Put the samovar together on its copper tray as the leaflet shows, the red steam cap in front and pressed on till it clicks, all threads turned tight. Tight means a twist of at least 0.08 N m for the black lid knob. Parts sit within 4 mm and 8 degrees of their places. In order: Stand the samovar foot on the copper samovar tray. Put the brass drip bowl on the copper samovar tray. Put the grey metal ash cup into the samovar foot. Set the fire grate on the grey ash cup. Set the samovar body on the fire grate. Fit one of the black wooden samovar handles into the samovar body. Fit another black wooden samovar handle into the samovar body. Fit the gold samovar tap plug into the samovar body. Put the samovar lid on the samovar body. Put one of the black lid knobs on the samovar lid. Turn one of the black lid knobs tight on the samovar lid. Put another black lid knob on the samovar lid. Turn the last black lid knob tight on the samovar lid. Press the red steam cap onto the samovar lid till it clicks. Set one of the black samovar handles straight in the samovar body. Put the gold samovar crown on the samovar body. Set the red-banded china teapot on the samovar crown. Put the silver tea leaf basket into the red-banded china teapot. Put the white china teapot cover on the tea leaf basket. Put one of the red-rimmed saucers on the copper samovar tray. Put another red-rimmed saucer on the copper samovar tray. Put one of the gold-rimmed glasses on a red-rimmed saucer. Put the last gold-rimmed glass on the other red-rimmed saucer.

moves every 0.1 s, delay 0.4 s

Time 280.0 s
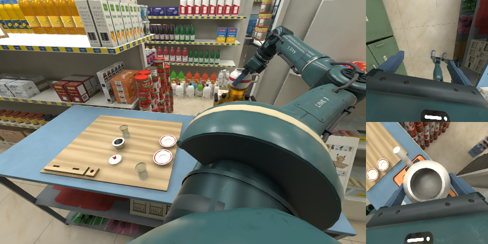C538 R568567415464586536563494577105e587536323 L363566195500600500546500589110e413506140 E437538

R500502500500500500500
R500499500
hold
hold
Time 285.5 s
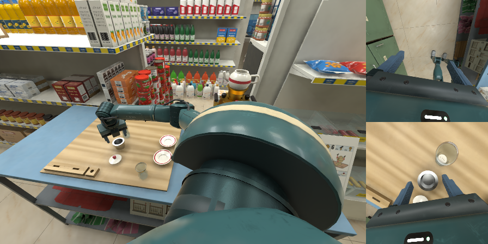C538 R415630379481594528581499559074e499572351 L363566195500600500546500589110e414506140 E437538

hold
R501503500
R501508500500501501500
R500511500
R499512500
R500509500
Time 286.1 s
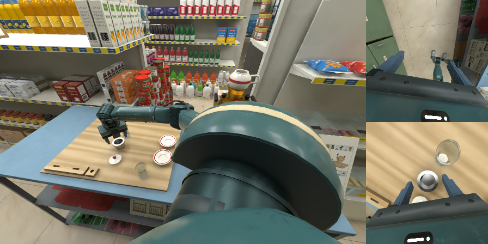C538 R415631379480594528581500559074e499573350 L363566195500600500546500589110e413506140 E437538

R500506500500499500479
R500502500
R500501499500500500500
hold
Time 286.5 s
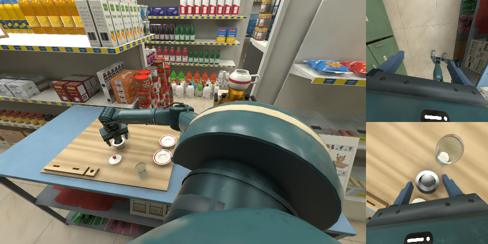C538 R415636379480594528582500558074e499574350 L363566195500600500546500589110e414506140 E437538

hold
R500500500
R500499500500500500493
R500494500500500500504
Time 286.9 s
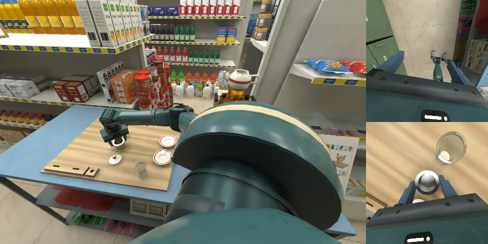C538 R415637379480594528581500558059e499575349 L363566195500600500546500589110e413506140 E437538

R500487500
R500475501500502500500
R501463500500504500500
R505450500500505500500
R510442500500506500500
R517441500500507500500
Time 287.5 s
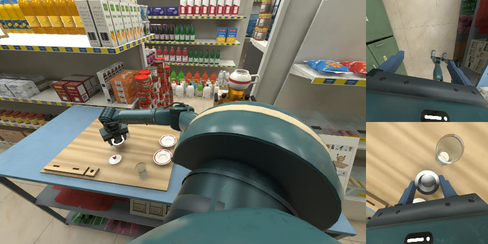C538 R415634379480594528581500558058e499574350 L363566195500600500546500589110e414506140 E437538

R524442499500508500500
R533447499500507499500
R540452498499507499500
R548458498499507499500
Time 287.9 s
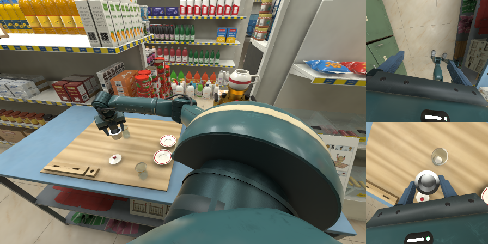C538 R417615379481594529585500553058e501567353 L363566195500600500546500589110e414506140 E437538

R553464497500507500500
R556470497500507500500
R559474497499507499500
R560476498499507499500
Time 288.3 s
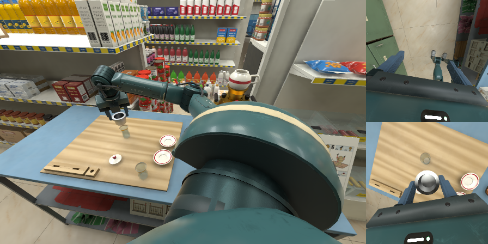C538 R430592379485594531590500543058e511559357 L363566195500600500546500589110e414506140 E437538

R561476499499508499500
R561477502500508499500
R560478505500507500500
R559478508499507500500
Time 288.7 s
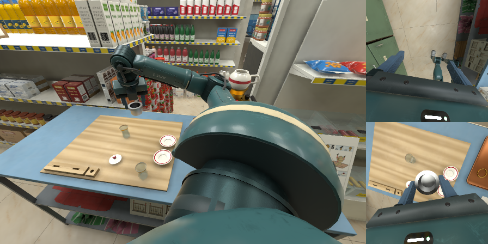C538 R453579377488594533594500534058e530552359 L363566195500600500546500589110e413506140 E437538

R560477511499507500500e547475471
R558477514500507499500
R558478517500507499500
R557479520500507500500
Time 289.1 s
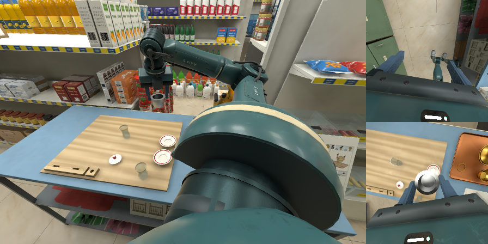C538 R478569378492594534597500524058e554541353 L363566195500600500546500589110e414506140 E437538

R556480523500507500500
R555480525500507500500
R555480527500508499500e512498486
R554480527500507499500e508496489
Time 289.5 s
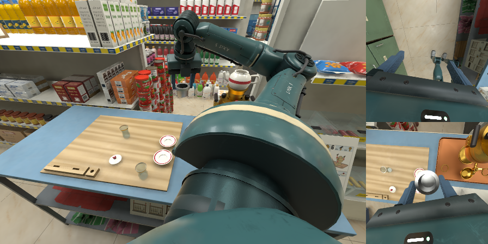C538 R503559383495594534599500514058e572532340 L363566195500600500546500589110e413506140 E437538

R555481527500507499500e506487488
R555481527501507500500e503484491
R554481527501507500500
R553485527501507500500
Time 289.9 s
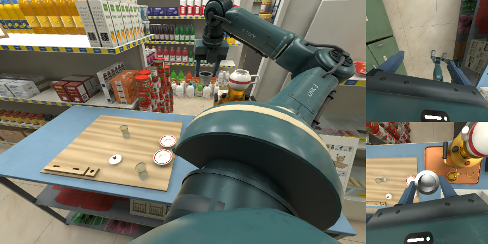C538 R526551394498594534600501503058e580529331 L363566195500600500546500589110e413506140 E437538

R550490526500507499500
R542497522500506499500
R532504517501504499500
R519509510501503499500
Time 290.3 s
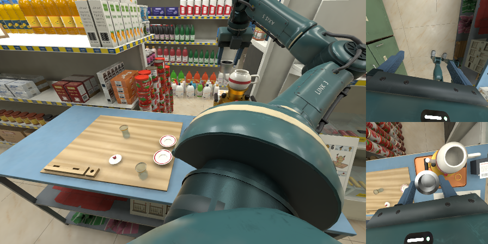C538 R549543405501594534600501493058e581524328 L363566195500600500546500589110e413506140 E437538

R508510505
R501507502
hold
R499500500
